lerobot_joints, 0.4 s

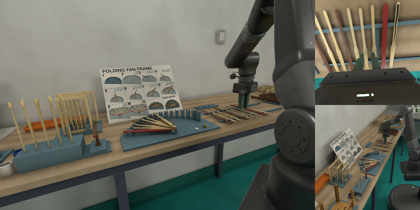R joints 48 31 92 0 56 -24, 311 -383 35, 0 0 -100, -41 -91 0, 21. Torso joints 334. Base. Camera 97 425 266, 70 -67 -27, -70 -71 -6
{"j1.pos": 48.5, "j2.pos": 31.2, "j3.pos": 92.5, "j4.pos": -0.1, "j5.pos": 56.2, "j6.pos": -24.1, "grip.pos": 19, "t1.pos": 333.9, "forward.pos": 0.0, "left.pos": 0.0, "turn_left.pos": 0.0}

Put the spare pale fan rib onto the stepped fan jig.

{"j1.pos": 47.9, "j2.pos": 31.7, "j3.pos": 93.3, "j4.pos": 0.1, "j5.pos": 55.0, "j6.pos": -23.7, "grip.pos": 19, "t1.pos": 334.0, "forward.pos": 0.0, "left.pos": 0.0, "turn_left.pos": 0.0}
